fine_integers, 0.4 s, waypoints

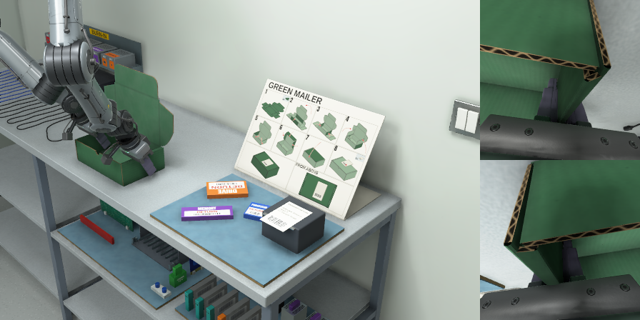R 230 -196 870, 44 8 -89, -18 98 0, 13. L 189 41 880, 46 9 -88, -18 98 0, 13. Base. Camera -453 -1580 1701, 53 71 -47, 80 -60 1
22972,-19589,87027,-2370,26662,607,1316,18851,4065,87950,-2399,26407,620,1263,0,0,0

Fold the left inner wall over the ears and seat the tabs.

22985,-19878,86517,-2326,26481,575,883,18782,4122,86289,-2409,26405,603,1094,16,0,-2
